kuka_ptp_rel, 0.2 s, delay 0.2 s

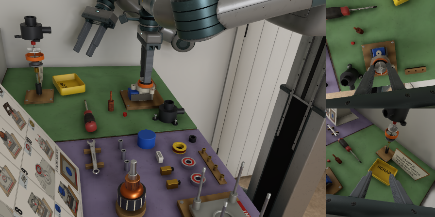R joints 23 22 8 99 47 -95 144, 674 -344 134, 47 40 -78, 64 -77 0, 54. L joints 71 -7 -94 86 71 -87 95, 476 -183 94, 0 0 -100, 0 -100 0, 37. Torso joints 871. Base. Camera 734 712 484, -31 -82 -48, -95 30 10

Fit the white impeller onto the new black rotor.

R: PTP_REL {A1 0.04, A2 0.01, A3 -0.01, A4 -0.12, A5 0.01, A6 0.03, A7 -0.04}
L: PTP_REL {A1 -0.17, A2 -0.14, A3 -0.07, A4 -0.35, A5 -0.12, A6 0.12, A7 -0.16}
L: GRIP(0.0)
